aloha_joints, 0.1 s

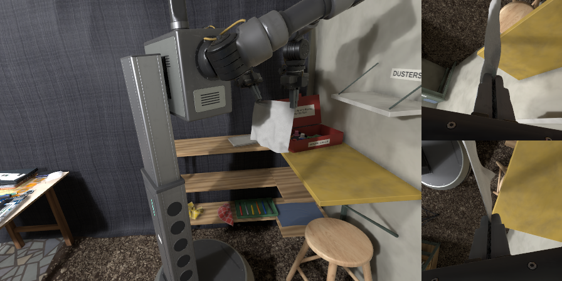R joints 119 29 -113 129 -68 14 98, 418 -197 338, 1 -1 -100, 100 -1 1, 2. L joints 111 25 -113 125 -33 2 -79, 418 12 346, 1 -58 -82, 100 0 1, 2. Torso joints 838. Base. Camera -312 -788 548, 45 82 -36, 86 -51 -8
[1.944, 0.430, -1.975, 2.187, -0.577, 0.026, -1.372, 0.02, 2.070, 0.513, -1.977, 2.249, -1.191, 0.242, 1.703, 0.02, 0.838, 0.000, 0.000, 0.000]

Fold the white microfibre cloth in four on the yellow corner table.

[1.947, 0.429, -1.974, 2.185, -0.579, 0.031, -1.371, 0.01, 2.069, 0.512, -1.977, 2.248, -1.191, 0.242, 1.703, 0.00, 0.838, 0.030, -0.001, -0.082]
